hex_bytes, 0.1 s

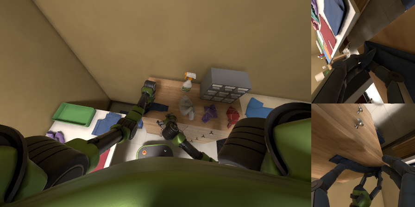R 62 776 264, -33 85 42, -75 3 -66, 80, tips 0 -49 146, 12 48 147, -12 48 147. L -100 816 361, -46 69 -56, 60 70 38, 0, tips 0 11 145, 12 -1 147, -12 -2 147. Base. Camera 1015, 0 89 46, 100 0 0

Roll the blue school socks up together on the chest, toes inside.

8008008008008008005DD8008008008008008008008008007FF8057FD800800800FFF800800800800800800800800800800800800
